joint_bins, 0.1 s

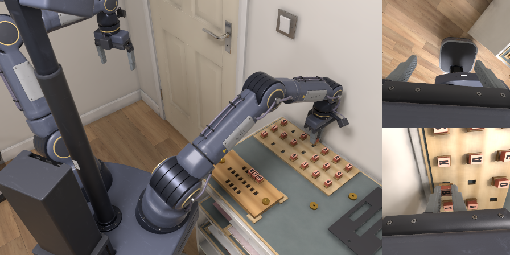R joints 19 56 -26 49 5 67 87, 569 -512 56, 0 -1 -100, -87 50 -1, 19. L joints -17 9 2 91 -19 87 21, 405 185 332, 0 0 -100, 0 -100 0, 110. Torso joints 503. Base. Camera -423 -508 984, 65 33 -68, 41 -91 -5

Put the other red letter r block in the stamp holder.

120 115 126 149 125 121 130 0 128 128 128 128 128 128 128 255 128 128 128 128
